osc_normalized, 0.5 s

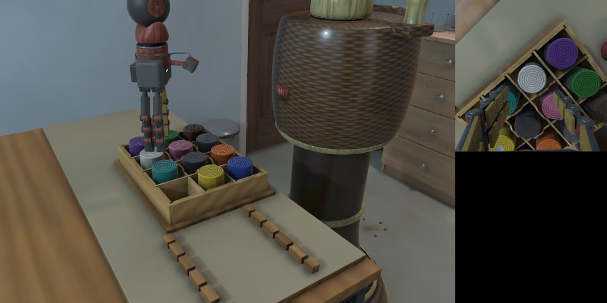R 572 89 893, 0 0 -100, -50 -87 0, 74. Base. Camera 757 877 1257, -36 -81 -45, -91 41 0

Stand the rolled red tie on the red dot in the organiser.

[-0.126, -0.717, 0.002, 0.000, 0.000, 0.000, -0.13, 0.000, 0.000, 0.000]
